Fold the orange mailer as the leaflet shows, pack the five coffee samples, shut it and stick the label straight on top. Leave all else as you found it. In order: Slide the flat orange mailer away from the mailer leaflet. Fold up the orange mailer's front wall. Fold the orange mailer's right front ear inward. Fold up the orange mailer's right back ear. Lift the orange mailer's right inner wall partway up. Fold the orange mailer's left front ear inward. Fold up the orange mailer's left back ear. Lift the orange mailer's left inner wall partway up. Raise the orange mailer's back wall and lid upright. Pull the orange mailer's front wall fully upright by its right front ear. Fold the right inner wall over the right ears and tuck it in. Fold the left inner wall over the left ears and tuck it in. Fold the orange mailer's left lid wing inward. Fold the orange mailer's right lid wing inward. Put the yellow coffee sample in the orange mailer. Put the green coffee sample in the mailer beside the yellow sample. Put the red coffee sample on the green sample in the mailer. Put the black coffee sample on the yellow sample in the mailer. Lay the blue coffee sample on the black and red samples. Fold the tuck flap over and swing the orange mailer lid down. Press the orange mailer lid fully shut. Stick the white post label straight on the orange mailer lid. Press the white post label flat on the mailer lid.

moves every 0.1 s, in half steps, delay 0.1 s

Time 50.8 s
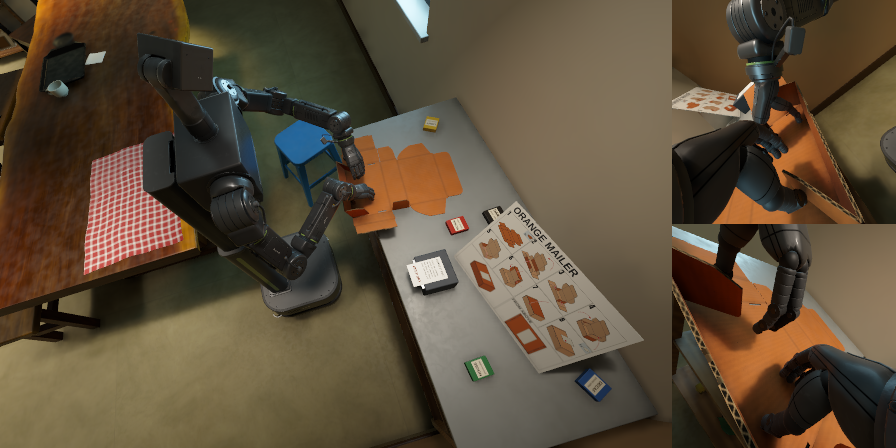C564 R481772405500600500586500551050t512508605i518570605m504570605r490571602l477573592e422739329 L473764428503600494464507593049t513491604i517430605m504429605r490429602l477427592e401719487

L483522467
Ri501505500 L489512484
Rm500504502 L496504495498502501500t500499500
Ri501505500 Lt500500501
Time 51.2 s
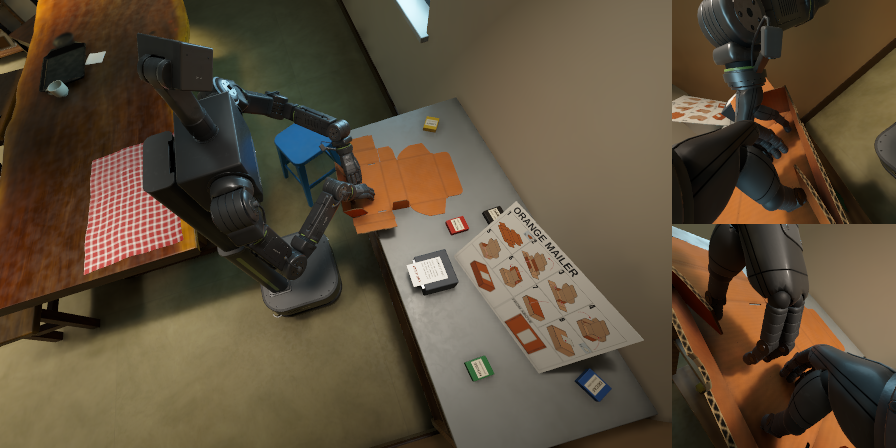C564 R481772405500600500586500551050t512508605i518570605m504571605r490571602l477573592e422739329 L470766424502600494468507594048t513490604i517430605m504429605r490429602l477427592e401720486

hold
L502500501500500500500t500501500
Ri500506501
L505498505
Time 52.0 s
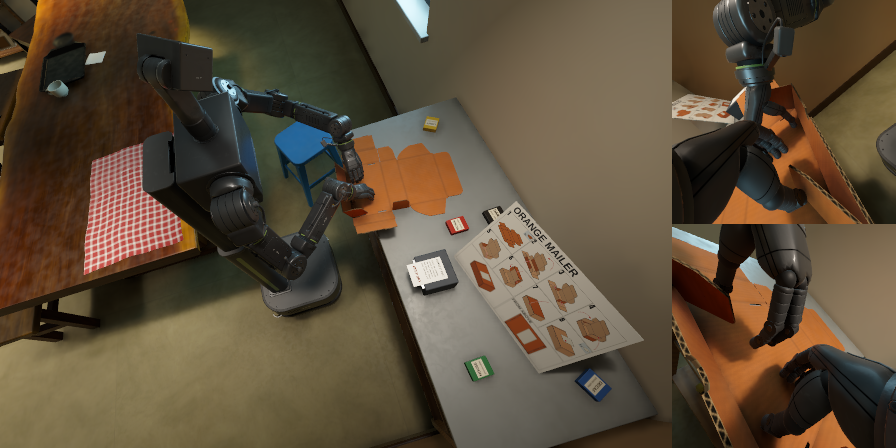C564 R481772405500600500586500551050t512508605i517570606m503571605r490571602l477573592e422739329 L473762430503600493465507594049t513491605i517430605m504429605r490429602l477427592e401718488

L487446566500490500500t500501500
L475438559500490500500
L487438551495490495500
Rm500505502 L514448550489492491500
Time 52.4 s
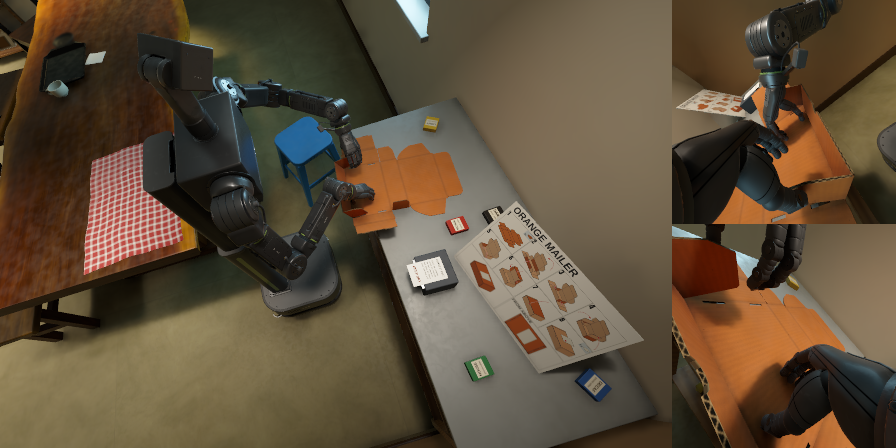C564 R481772405500600500586500551051t512508605i518572605m503570605r490571602l477573592e422739329 L471752441504600493460508591050t513493605i517430605m504429605r490429602l477427592e395712496

L552474554485494483500
R499516498497500503500t501500500i500502500 L583500558482496480500
R499516498498500494500 L600518561481498476500
R497518497501498483500i500501500 L605526562479498477500
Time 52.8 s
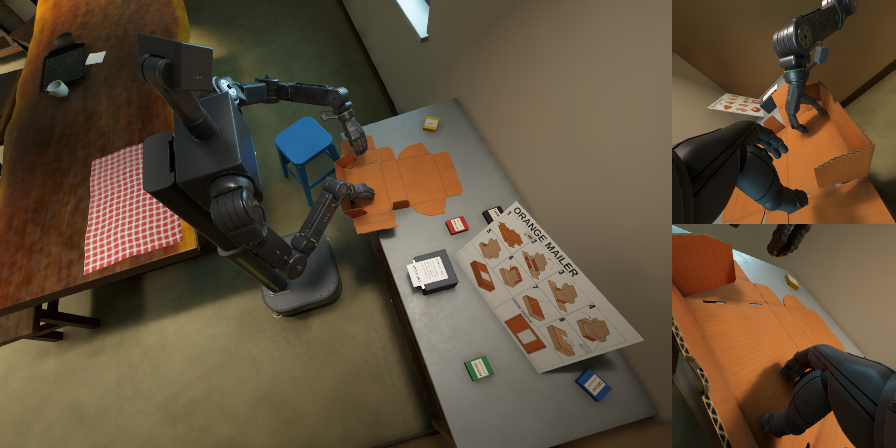C564 R481772405501600500586499551052t512507604i518573605m503570605r490571602l477573592e422739329 L482750450515597483459522589050t513493605i517430605m504429605r490429602l477427592e397712496

R497518497504498476500 L605528562481496476500
R495518495503500474500i500500501m500507502 L604528560480496474500
R497518497501500483500i500499500 L604528560480496474500
R499516498500500492500t501502500 L597528558483496476500
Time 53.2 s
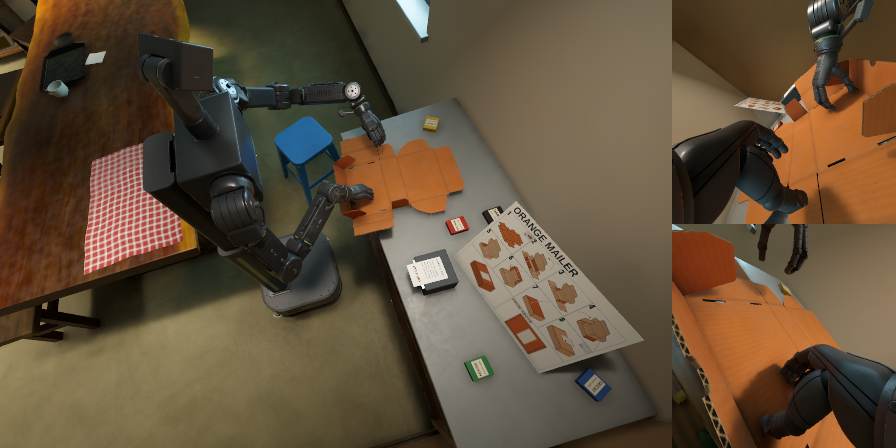C564 R480773405516599502585485551052t512507604i518574606m503570605r490571602l477573592e417739326 L501754461529591470463539584050t513493605i517430605m504429605r490429602l477427592e410715487

R501516498i500498500 L568520537489498484500
Rt501502500i500497500m501508502
Rt501503500 L511504503
Ri499496500
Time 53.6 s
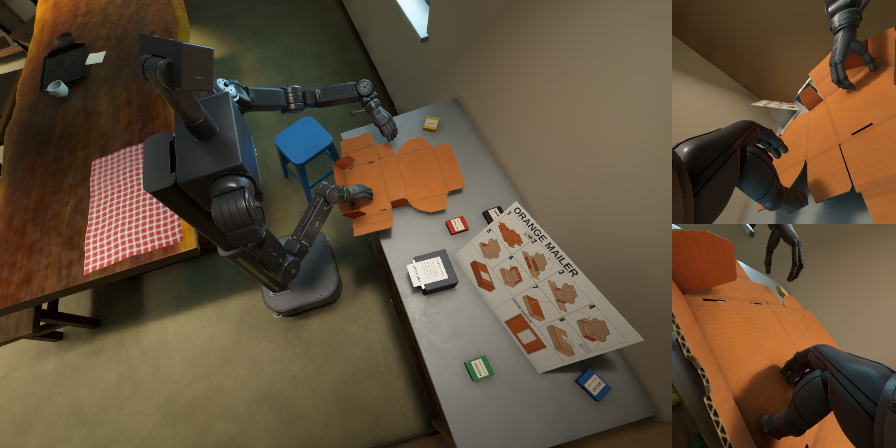C564 R481773405517598502585484551052t513507604i518573605m503569605r490571602l477573592e416739326 L510756466536587466465546581050t513493605i517430605m504429605r490429602l477427592e420712482

Rm500509502
Rt500503501i499496501 L501506498
L501524498
Ri500496500 L501546498
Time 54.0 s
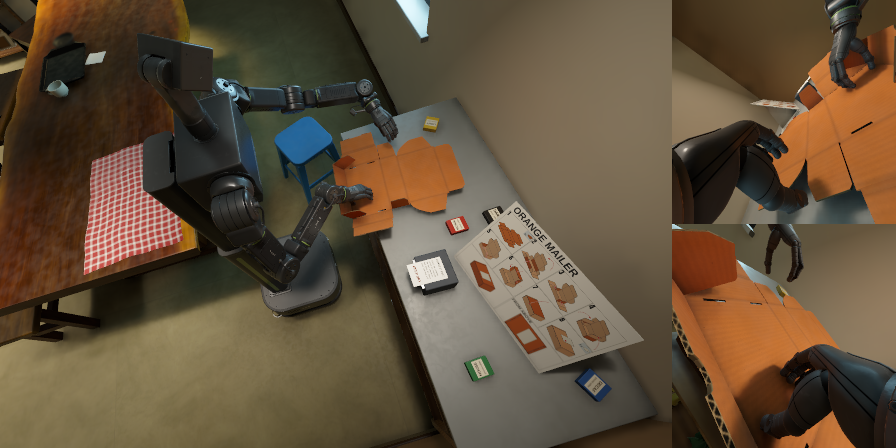C564 R480773405517598502585484551051t512508605i517572606m503570606r490571602l477573592e416739326 L510758466536587466465546582050t513493605i517430605m504429605r490429602l477427592e420712481

Rt501503500 L503562497
L503564495
Ri500497500 L504546484
L504526476500500500500
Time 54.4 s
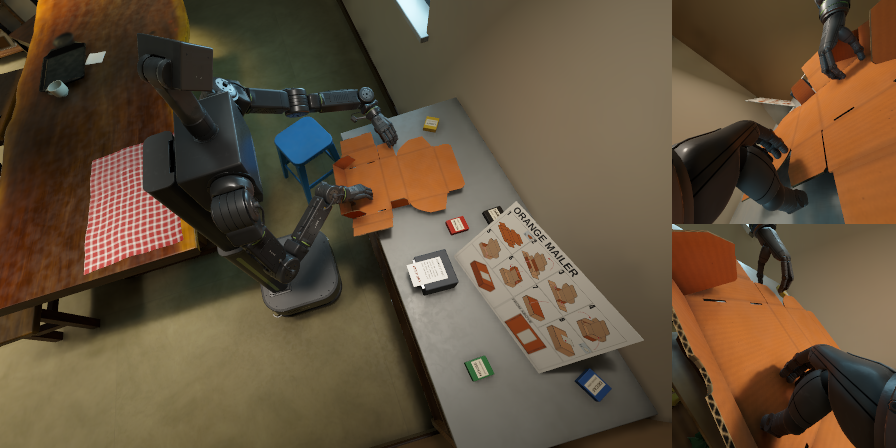C564 R480773405517598502585484551050t512507605i517570605m503570606r490571602l477573592e416739326 L510768465536587466465546581050t513493605i517430605m504429605r490429602l477427592e426712476

Rm500509501 L505506472501500496500
L501494475502500493500
L497482480503502487500
Rt501504500 L493472483503504482500t500499500
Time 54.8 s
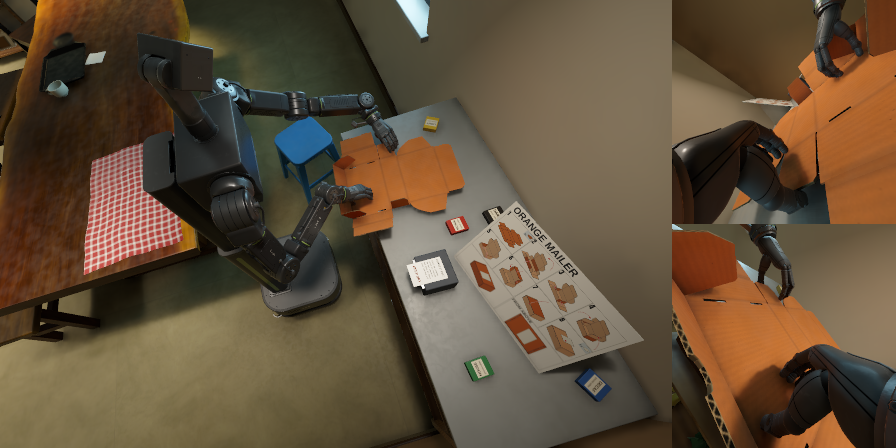C564 R480773405517598502585484551050t512508605i517570605m503571605r490571602l477573592e416739326 L510767461539586467467547582052t512494605i517430605m504429605r490429602l477427592e422715476

L491468484505506480500
R503516497497500503500i501499500 L492468479506508484500t501496500
R506514498496500516500 L495468474510512491500
R508514498495500526500 L499472467513514501500t503495500e497490518
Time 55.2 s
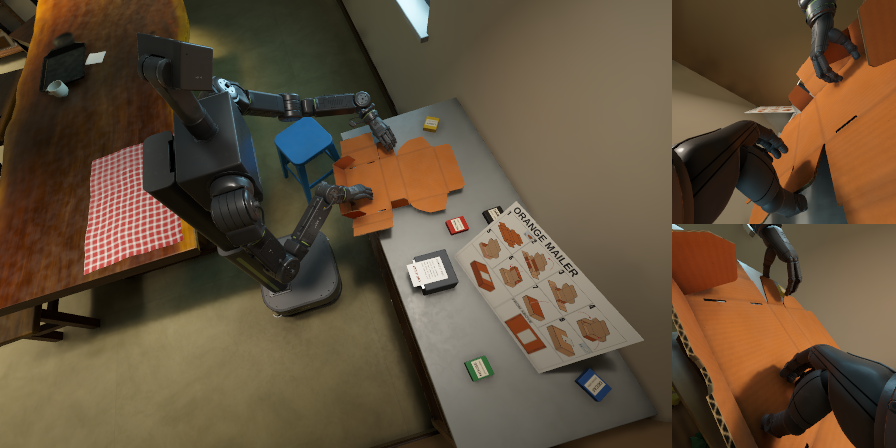C564 R480773405515599502585486551050t512508605i517570605m503572605r490571602l477573592e417739326 L509761458546583469475546585052t511495604i517430605m504429605r490429602l477427592e416718478

R508512500495500533500 L506480463516516514500t503495500e522478511
R508514498494498529500m500507501 L514490463520514526500t503496500
R504514499495498520500 L520494461521514531500
L521496457523512531500
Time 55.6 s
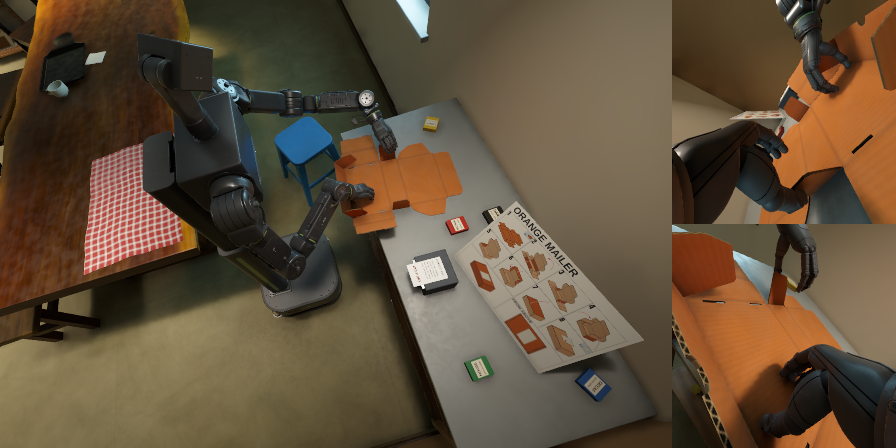C564 R481772405500600500586500551050t513508605i518570605m504571605r490571602l477573592e422739329 L510759452533591475479533592049t514491604i517430605m504429605r490429602l477427592e422713479

L519496449523506525500
Rm500507502 L515500444523502516500t499498500
Rt500501500 L510506441519498509500
Ri501500501 L510514441514498504500
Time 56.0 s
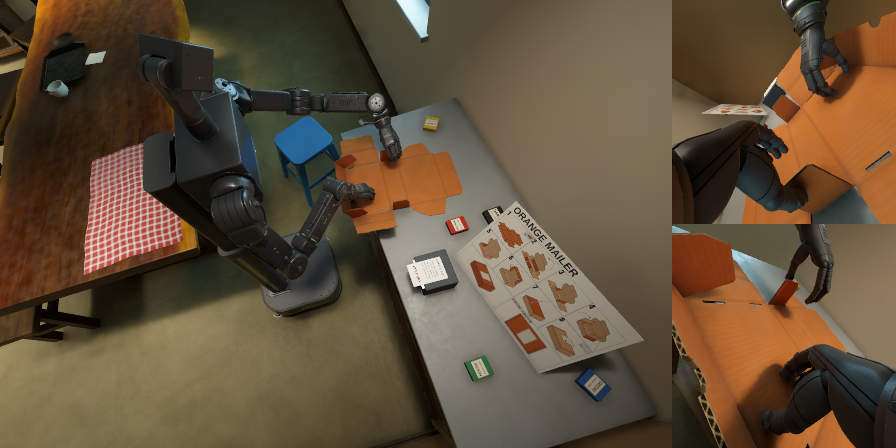C564 R481772405500600500586501551047t513510605i518570605m504571605r490571602l477573592e423739329 L512759443521597487478518596049t514491604i517430605m504429605r490429602l477427592e428710475

Rt500500499 L509526443509498502500t498499501
Rm499507502 L508534448
Rt500498500i500501500 L506542455
R499516498497500505500 L504546463t499499500
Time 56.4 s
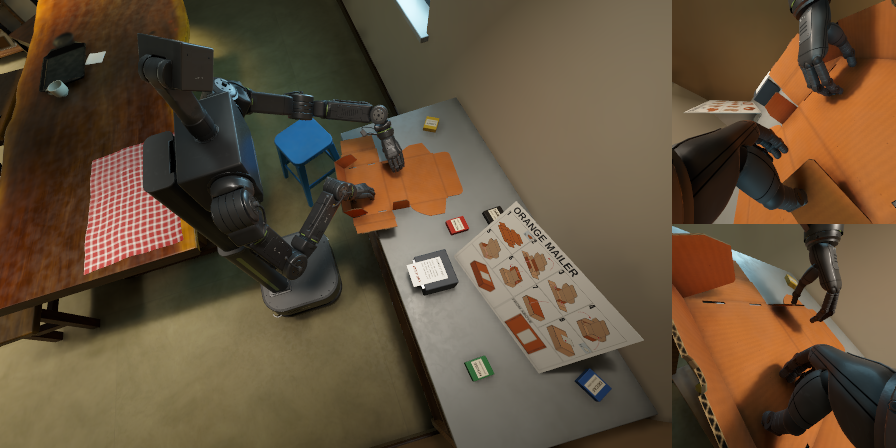C564 R481772405500600500586500551047t513510604i518569605m504571605r490571602l477573592e423739329 L514765434520597491477514596049t513491605i517430605m504429605r490429602l477427592e431712469

Rt499498501 L504534478
Ri501502500
L501504496
Rm499508502 Lt500500499
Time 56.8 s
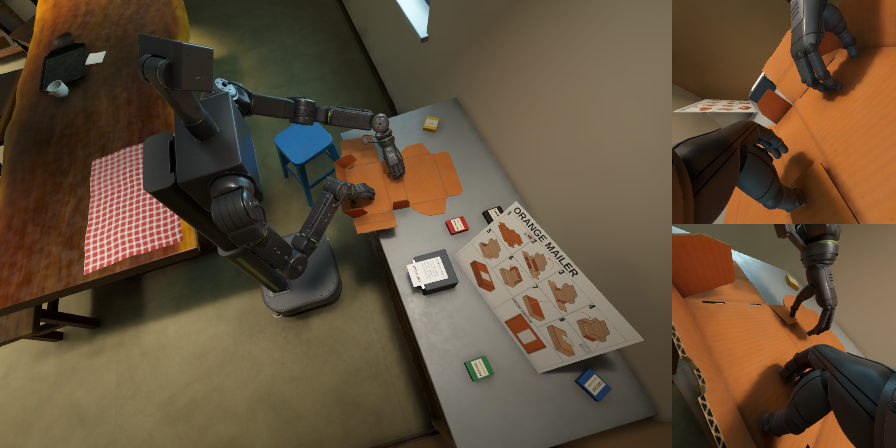C564 R481772405500600500586500551049t513508605i518569605m504571605r490571602l477573592e423739329 L514769431521597491477514596049t512491605i517430605m504429605r490429602l477427592e432712466

hold
Ri501503501
Lt501500500
Rt500499499 L501498504
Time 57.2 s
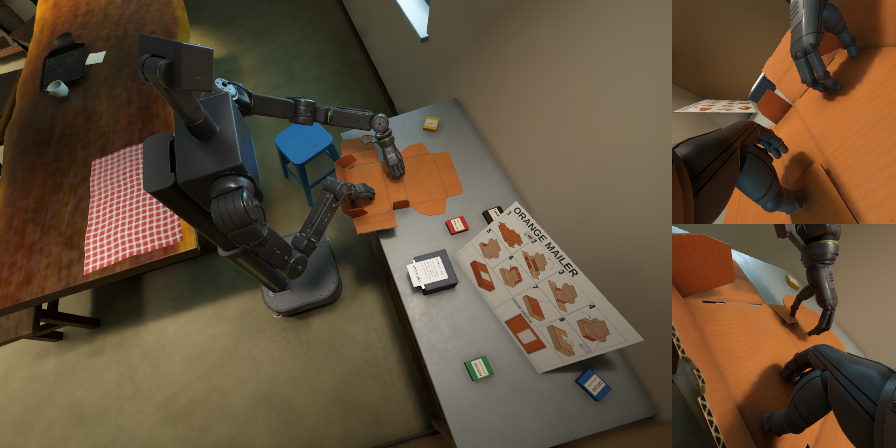C564 R481772405499600500586500551049t513508605i518569605m504571605r490571602l477573592e423739329 L514769431521597491477514596049t512491604i517430605m504429605r490429602l477427592e432712466

Ri501504500 L499480517t501500500
L497460532t501501500
Rm498508502 L493454550t501501500
Ri500504500 L492458560498500501500
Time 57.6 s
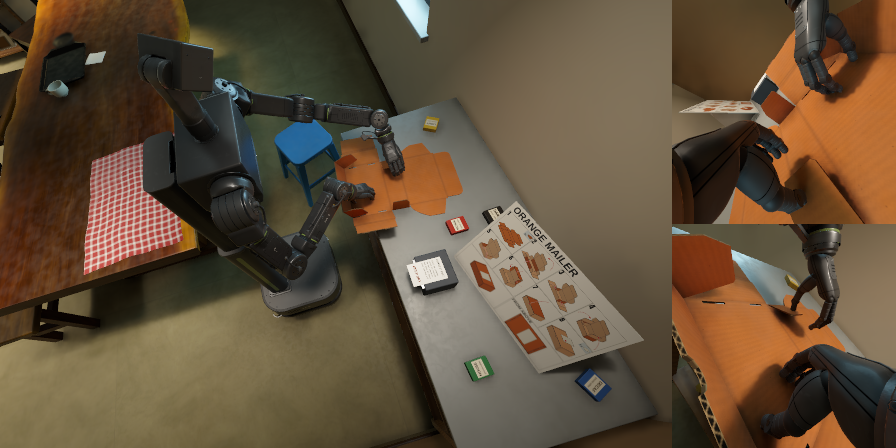C564 R481772405500600500586500551050t513508604i518570605m504571605r490571602l477573592e423739329 L514764436521597491477514596049t513492604i517430605m504429605r490429602l477427592e430711470

L490464567494500500500
L490464569491498498500e483484544
Ri501504500 L493446556487494497500
Ri501505500 L492428546484488496500
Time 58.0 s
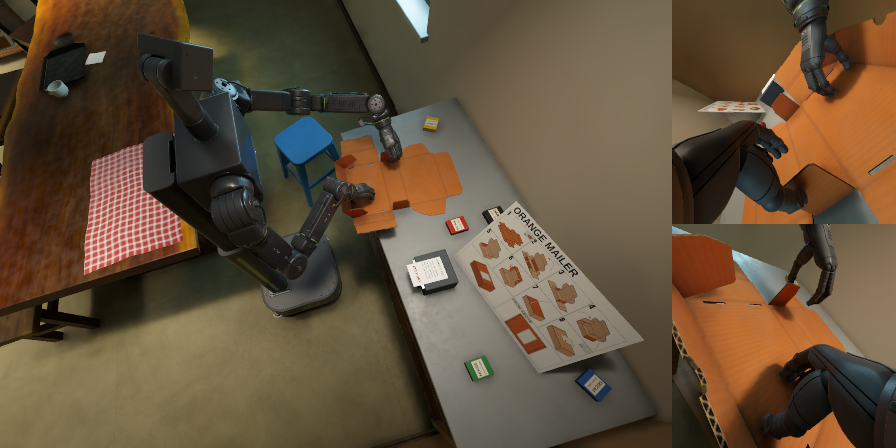C564 R481772405500600500586500552050t513507604i517570605m503571605r490571602l477573592e423739329 L512756447522597487476519595050t513492604i517430605m504429605r490429602l477427592e427709478

L470444548477482498500
Rm499508502 L443478562473476499500
L423504573469474502500
L416514579468472503500
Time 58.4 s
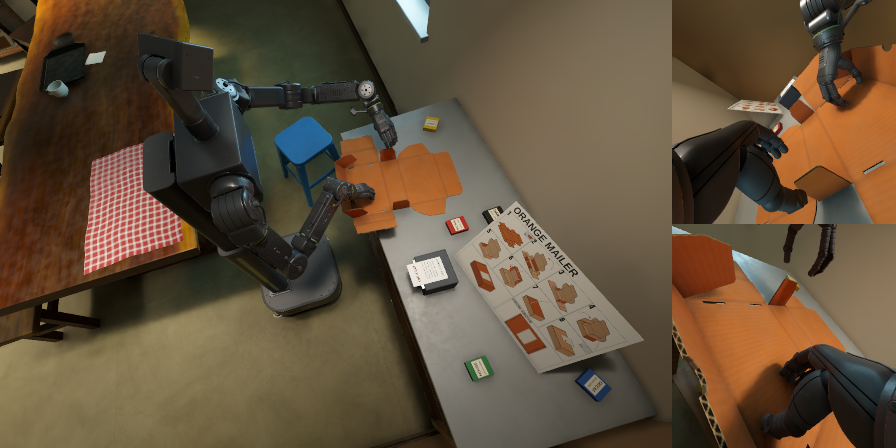C564 R481772405500600500586500552051t513507604i518571605m503571605r490571602l477573592e423739329 L504749457526594476464532588050t513492604i517430605m504429605r490429602l477427592e414712487

Ri500503500 L414518578468472503500t499500500
L411522575467472501500
L405528568468472497500
L398536560471472494500
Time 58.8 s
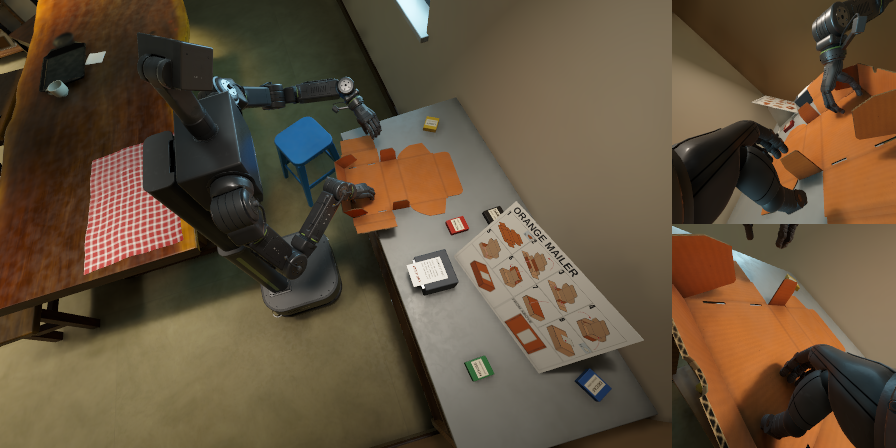C564 R481772405500600500586500551051t513507604i518571605m503571605r490571602l477573592e423739329 L488752469531587463451548573050t512492604i517430605m504429605r490429602l477427592e394716492

L394544551474470489500e369520499
Ri500502500 L391548541477470486500
L387552536479470483500
L394550530481472483500
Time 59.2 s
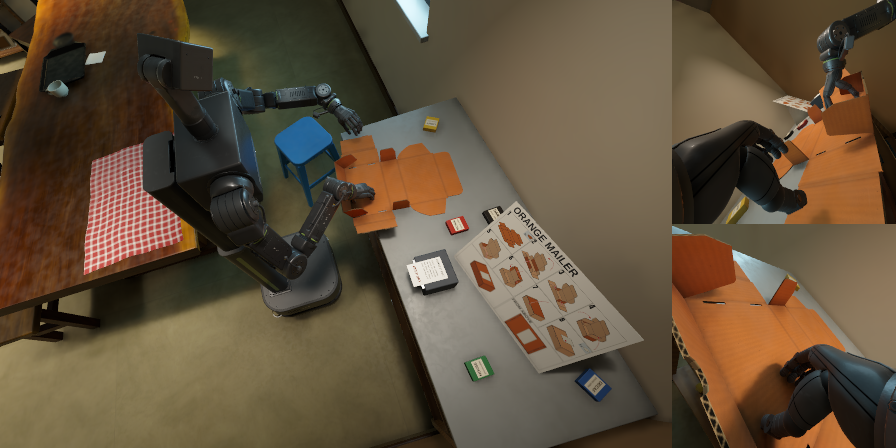C564 R481772405500600500586500551051t513507604i518571605m503571605r490571602l477573592e423739329 L470759477545578457444562555050t512492604i517430605m504429605r490429602l477427592e372720491

L425536521487480489500
L463520510
Rt500501501m500507503 L490510503
Ri500500501 L500506500500500500500
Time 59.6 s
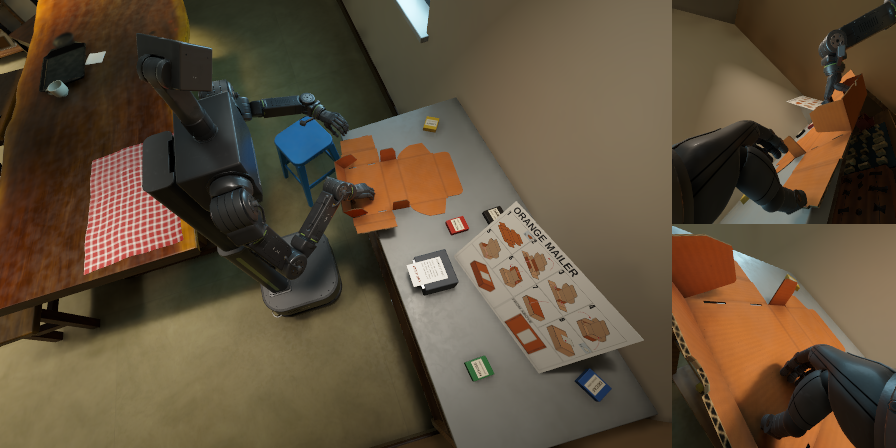C564 R481772405500600500586500551051t513508604i518572605m503571605r490571602l477573592e423739329 L460763480553573457443568546050t512492604i517430605m504429605r490429602l477427592e363722486

hold
hold
R499518496 L505528496
Ri500500499 L509554495
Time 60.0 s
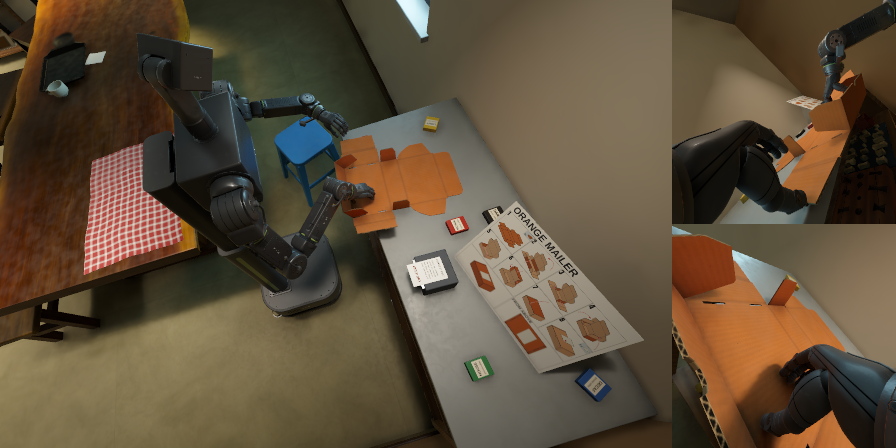C564 R481772405500600500586500551050t513508605i518572606m503571606r490571602l477573592e423739329 L460765480553573457444568546050t512492604i517430605m504429605r490429602l477427592e363723485

L516568491
Rm500507502 L519560486
L526540480
Ri500499500 L528518475
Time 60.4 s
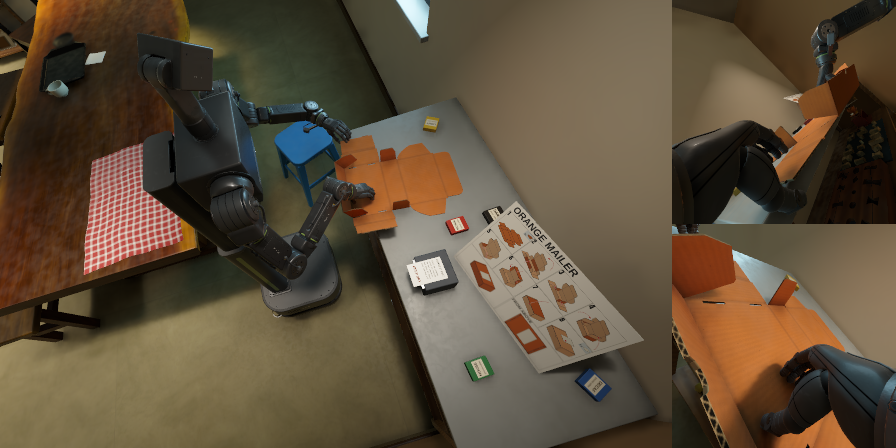C564 R481772405500600500586500551050t513508605i518571605m503571605r490571602l477573592e423739329 L463775478553573457444569546050t512492604i517430605m504429605r490429602l477427592e370727481

L527492478e511500501
L522472481500502500500e499492511
Rt500499499m500508502 L513456488t500499500
L509442489500506500500t498497500
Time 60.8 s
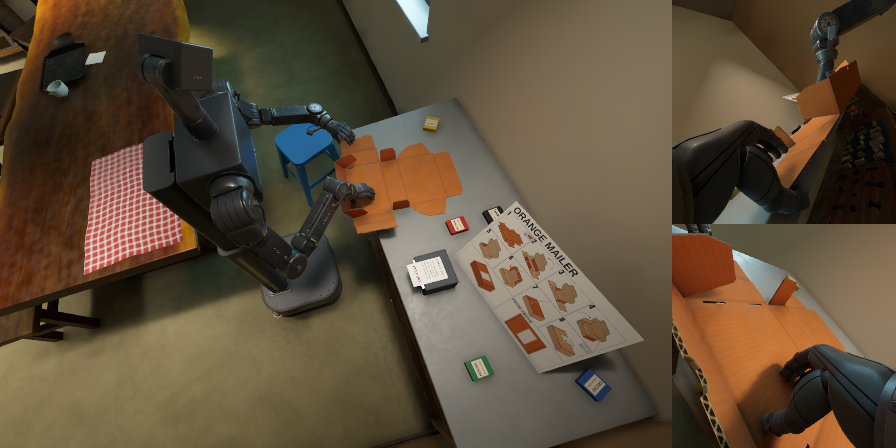C564 R481772405500600500586500551050t513509605i518571605m503571605r490571602l477573592e423739329 L466772475552573456444568547053t515495604i517430605m504429605r490429602l477427592e371727482

L508428483503510503500
L508418475505518505500t497495500
L508416462508522508500t497495500
Rm501507502 L509416452509526510500e510456551
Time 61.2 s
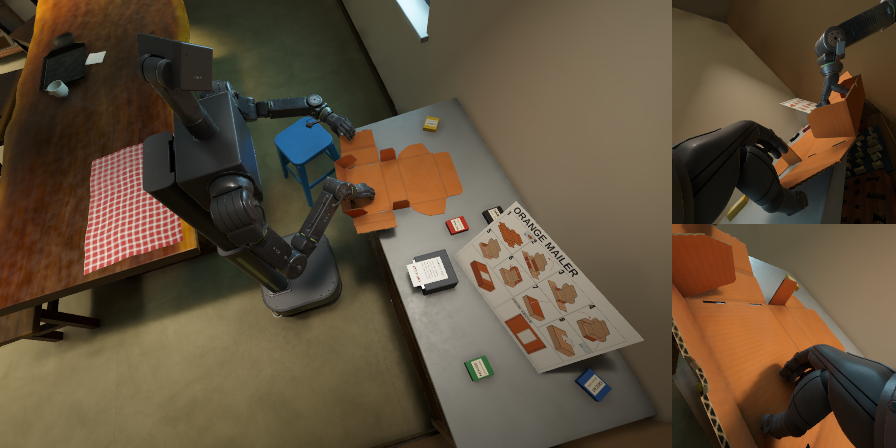C564 R481772405500600500586500551051t513507604i518571605m503571605r490571602l477573592e423739329 L467759472547576455446565554050t512492604i517430605m504429605r490429602l477427592e368721488

L512424439514528513500e523454552
Rt500501501 L515432427517530516500t500497501e536456548
L517446418521528517500t501497501e549462540
Rm500507503 L518456414526526518500t502497501e561468531
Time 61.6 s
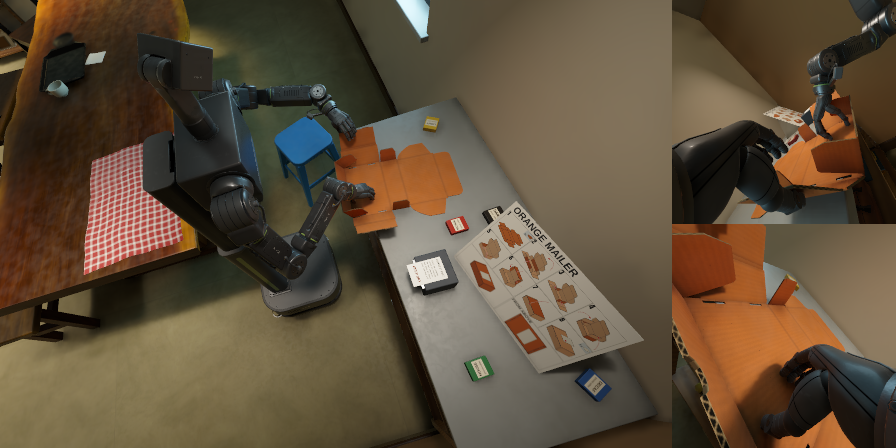C564 R481772405500600500586500551050t513508605i518571605m503571605r490571602l477573592e423739329 L469747460532584456451554568050t510492605i517430605m504429605r490429602l477427592e374714497

Ri499499501 L519470412530524519500
L520480409533522520500t502498500
L524492406535520519500t502499500
L522500409534518517500
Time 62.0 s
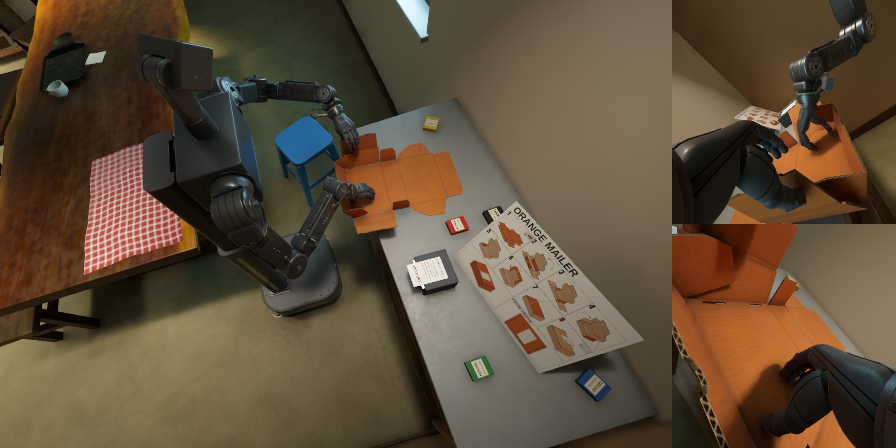C564 R481772405500600500586500551050t513508605i518570606m503571605r490571602l477573592e423739329 L472743445516594470457534584049t512491605i517430605m504429605r490429602l477427592e387711499

L517502435524510512500
Ri499500500 L509500466t501499499
hold
Rm501508502 L501500502500500500500
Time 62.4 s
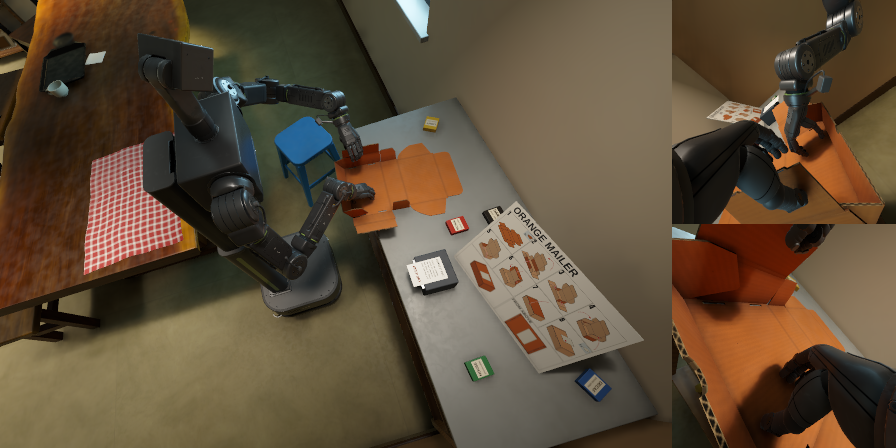C564 R481772405500600500586500551049t513508605i518570606m503570605r490571602l477573592e423739329 L473744437509597480459522588050t513492604i517430605m504429605r490429602l477427592e395712497

Ri499500499 L500500529500498500500
L500498558502496501500
L500492581502492501500t500499500
L501484591502488501500
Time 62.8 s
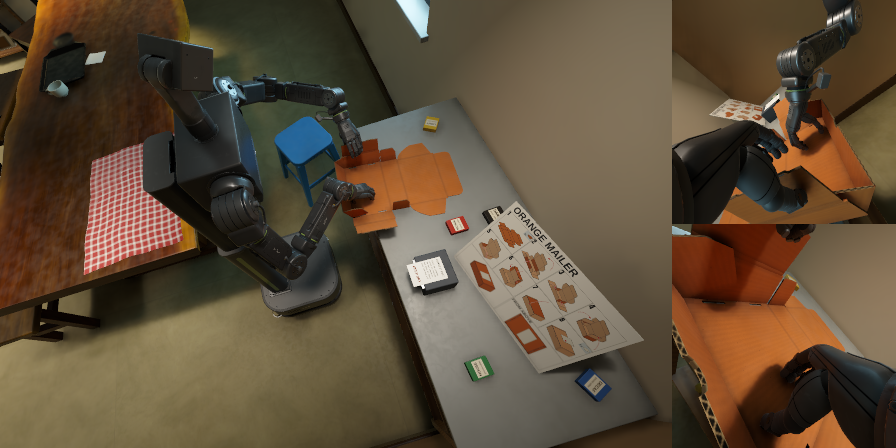C564 R481772405500600500586500551049t513508605i517570605m504571605r490571602l477573592e423739329 L473743445510598481457522588049t513491604i517430605m504429605r490429602l477427592e392709499

Ri501501500 L502470597502484501500
Rt500500499 L506460596502480501500t500500501
Rm500508502 L504466567500484500500
Lt499501500
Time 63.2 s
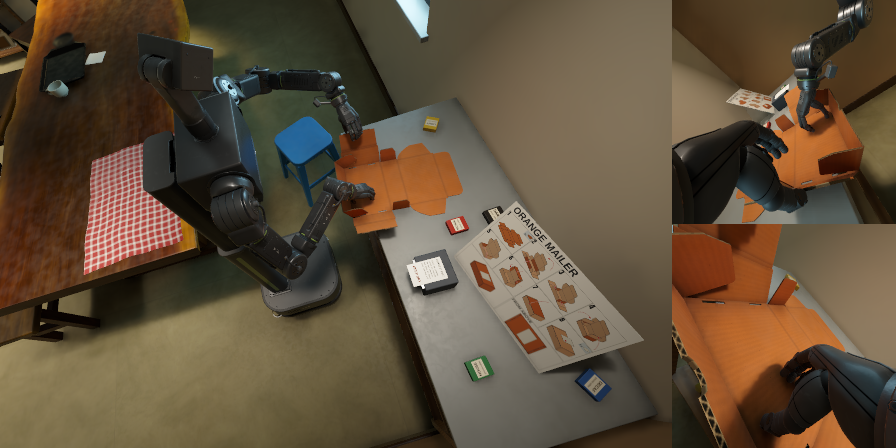C564 R481772405500600500586500551050t513508604i517571605m504571605r490571602l477573592e423739329 L473737461511598482448521583049t513491605i517430605m504429605r490429602l477427592e387703504

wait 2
Rt500500501i500500501
hold
Rm499508503
hold
Ri501499500 L503502497
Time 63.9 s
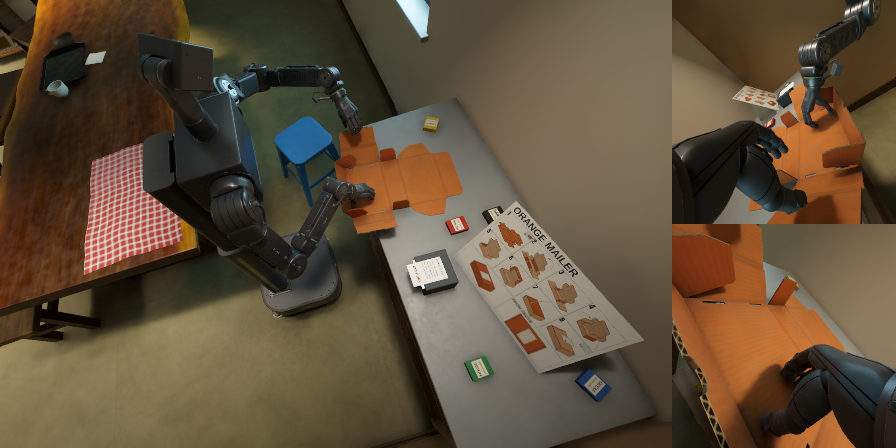C564 R481772405500600500586500551050t513508605i517571606m503571605r490571602l477573592e423739329 L473737462512598482447521582050t512492604i517430605m504429605r490429602l477427592e387702505

hold
hold
hold
R499476496503500497500t500496500i500504500m500512502r500504500l500502499 L536498494507510496500t500497500i500502500m500503500r500503500l500501500
R499436496507498490500t500489500i500511500m500519501r500509500l500507498 L569496487515520494500t500495500i500505500m500505500r500505500l500503500
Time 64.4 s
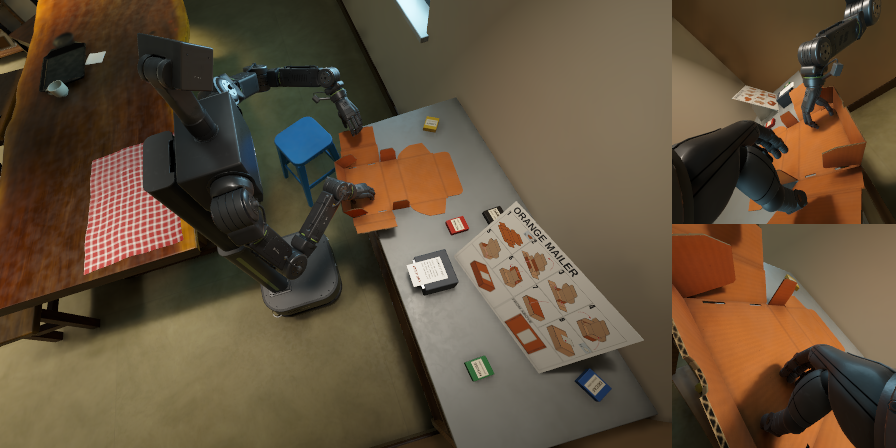C564 R481772405500600500586500551052t513508605i518571606m503574607r490571602l477573592e422739329 L475737462512598483448521583049t512492604i517430605m504429605r490429602l477428592e388703504

R502416501510488485500t500485500i500515500m500522498r500514500l500510496 L595500477522528490500t500495500r500505500
R504424505507474488500t500485498i500514499m500511498r500514500l500511495 L598504473523528487500t500495500i500505500m500505500r500505500l499503499
R505448509504464493500i500508498m500502498r500510500l499507496 L594516465523526485500i500502500m500501500l499504499
R506466513501458496500m500497500r500506500 L591526460523526485500t501489498i500506499m500503499
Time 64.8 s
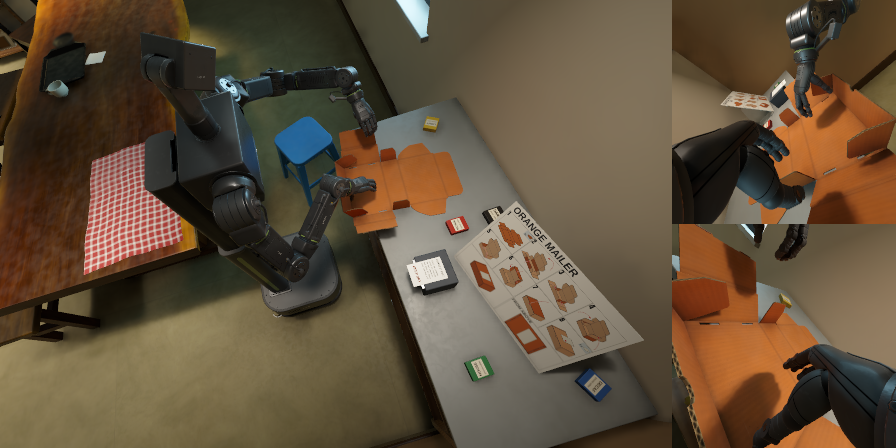C564 R482759406508600505579491561081t513491604i518587605m503593605r489588603l478583588e426738326 L492738459516598493464513592038t513486604i517436605m504435605r490435602l477432592e407706497

R508480514498458499500m500497500l499505497 L590536456523524485500t500499500i500502500m500501500l500502500
R508488514498456501500 L588542457523522485500t501492499i500505499m500503500
R510494514497456503500 L573558463520518488500t500504501i500498501m500500501
R508496514497456503500 L553568473514514490500
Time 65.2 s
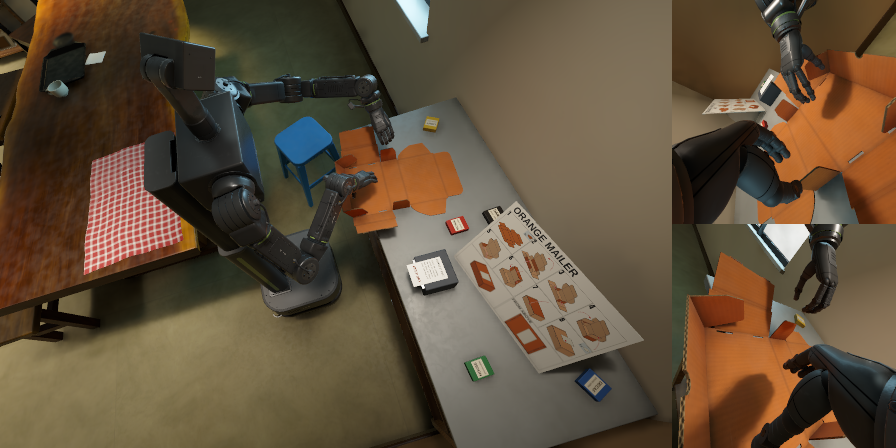C564 R484757409506600505560492579081t513489603i518586605m503590605r489591602l477585587e435734323 L508746452523597502478503598029t513480604i517440605m504437605r490436602l477434592e422706486

R508498514497458503500 L529554484509508493500
R509498516497458503500 L510530493i500499500
R509498516497458503500
R507500517496456501500
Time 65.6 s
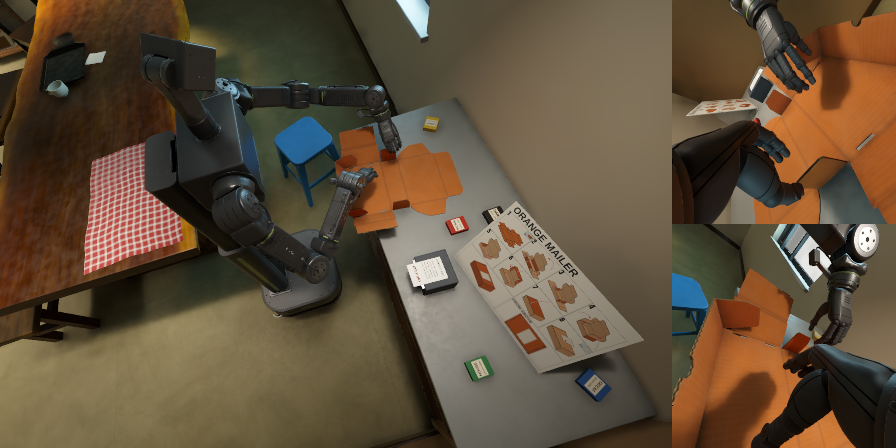C564 R485757412504600504538495592081t513489603i518586605m503590605r489591602l477585587e444730323 L512753450525597505482500598035t513484604i517437606m504436605r490436602l477434592e426707481

R509502516496456501500
R509504516497458503500
R509506516497458503500
R506510515497458503500
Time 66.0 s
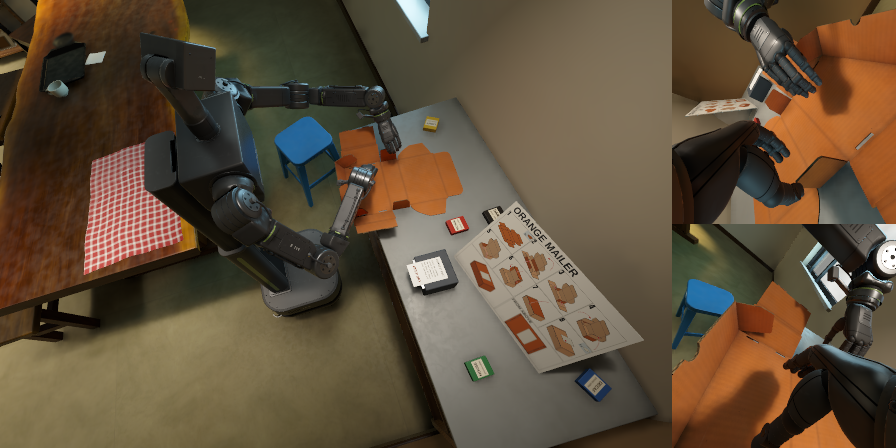C564 R487758415502600502513498599081t513489603i518586605m503590605r489591602l477585587e452726326 L512753450525597505482500598035t513484604i517437606m504436605r490436602l477434592e426707481

R506524515497458503500
R506538515497462503500
R505556509498474501500
R503566503
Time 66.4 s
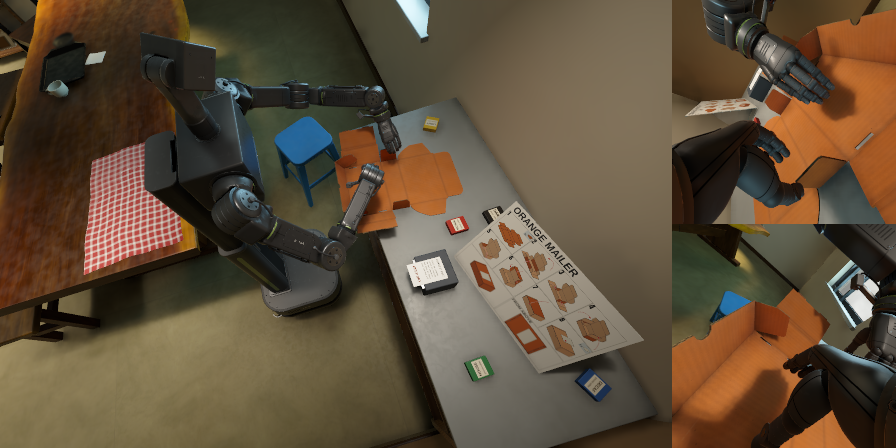C564 R488764418500600500490500599081t513489603i518586605m503590605r489591602l477586587e456724331 L512753450525597505481500598035t513484604i517437606m504436605r490436602l477434592e426707481

R498560499
R497546497
R498534499
R498528499
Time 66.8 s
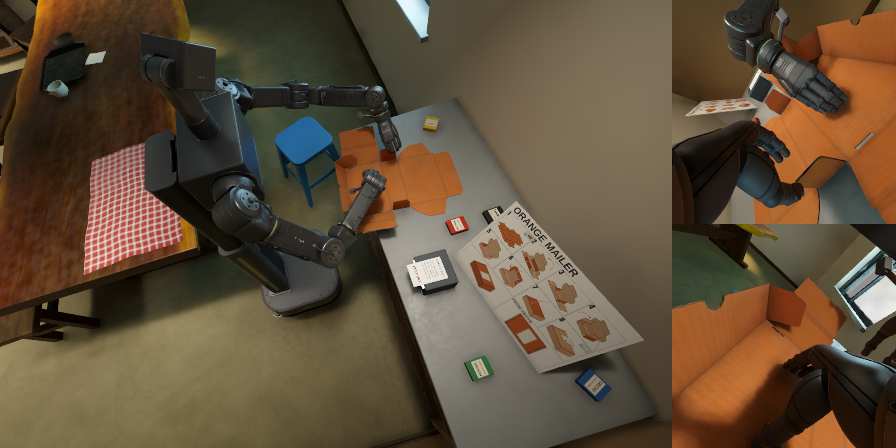C564 R488773418500600500488500599081t513489603i518586605m503589605r489591602l477586587e454725332 L512753450525597505481500598035t513484604i517437606m504436605r490436602l477434592e426707481

R498524499
hold
Ri500504499
hold
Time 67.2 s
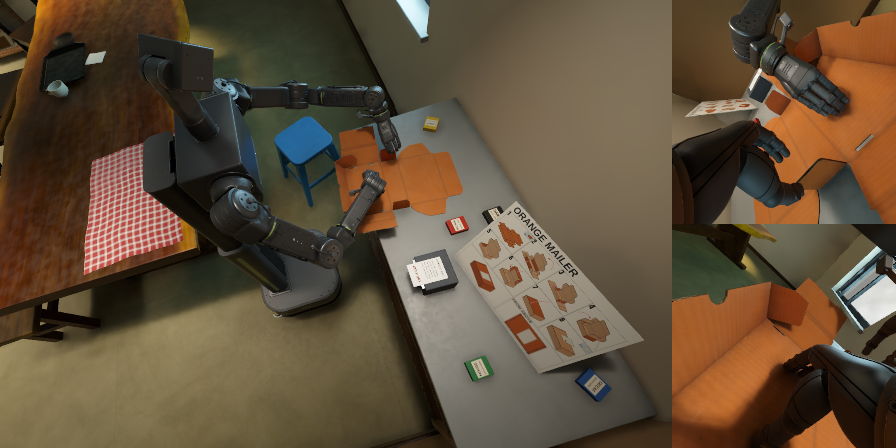C564 R488773418501600503488497599081t513489603i518587605m503589604r489591602l477586587e454726332 L511753450526597505482500598035t513484605i517437606m504436605r490436602l477434592e426707481

Ri500504498m500501502
Rt500502501i500501500m500501503
hold
L499498502
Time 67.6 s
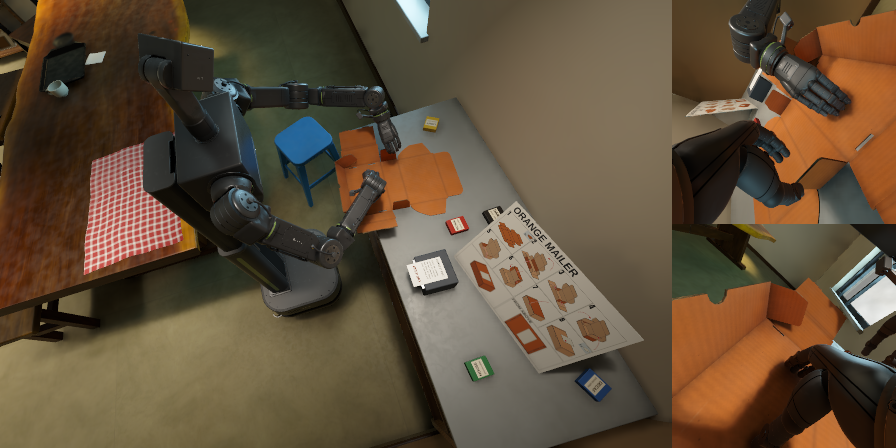C564 R489773418501600503488497599081t513489603i518590604m504589605r489591602l477587586e453726332 L511753450526597505482500598035t513484604i517437606m504436605r490436602l477434592e426707481

Rm499502502 L499498504
Ri500499500m499502502
hold
hold
L501518502
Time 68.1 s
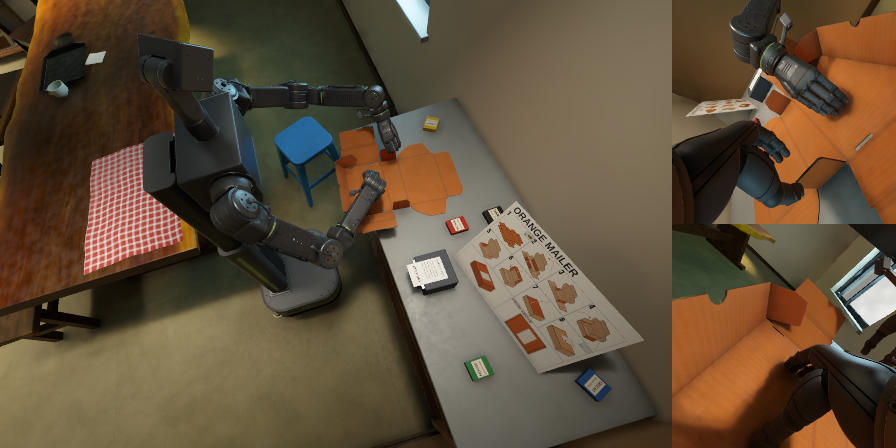C564 R489773418501600503488497599081t513489603i518589604m504589605r489591602l477587586e453726332 L511752450526597505482500598035t513484604i517437606m504436605r490436602l477434592e426707481

L499534502
Rt500502500 L499548502
Rm498503502 L499546502
L499534502
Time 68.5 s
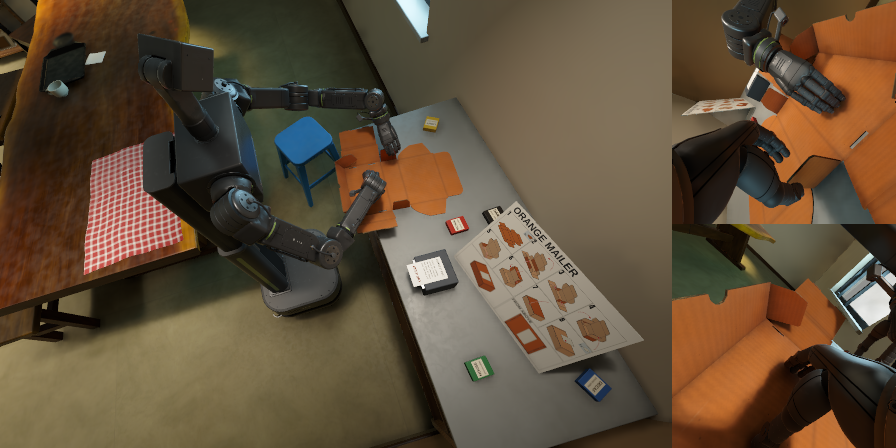C564 R489773418501600504488497599081t513489603i518589604m504589605r489591602l477587586e453726332 L511758450525597505482500598035t513484605i517437606m504436605r490436602l477434592e426709479

hold
hold
hold
Rm498502501
